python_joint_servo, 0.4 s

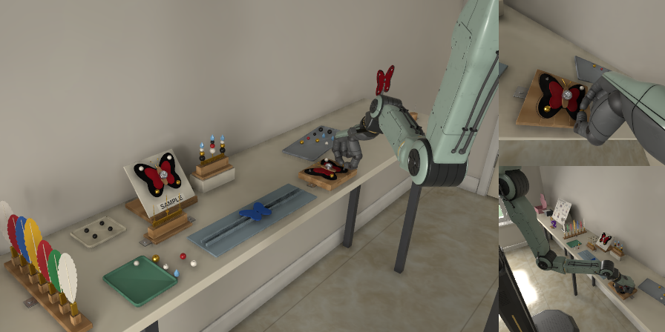R joints 43 7 88 15 -61 -25, 516 -318 31, -1 0 -100, 93 -36 -1, 0, tips 22 43 128, 24 68 130, 8 52 81, -13 50 73. Torso joints 753. Base. Camera -185 848 694, 62 -65 -45, -71 -70 3
arm.servo_j([0.747, 0.122, 1.538, 0.255, -1.070, -0.434])
arm.gripper.move(0.000)
arm.move_thumb(0.022, 0.043, 0.128)
arm.move_index(0.024, 0.068, 0.130)
arm.move_middle(0.008, 0.052, 0.081)
arm.move_ring(-0.013, 0.050, 0.073)
torso.move(0.753)
base.move(0.000, 0.000, 0.000)

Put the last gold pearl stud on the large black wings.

arm.servo_j([0.748, 0.121, 1.519, 0.259, -1.049, -0.442])
arm.move_thumb(0.022, 0.045, 0.128)
arm.move_index(0.024, 0.066, 0.129)
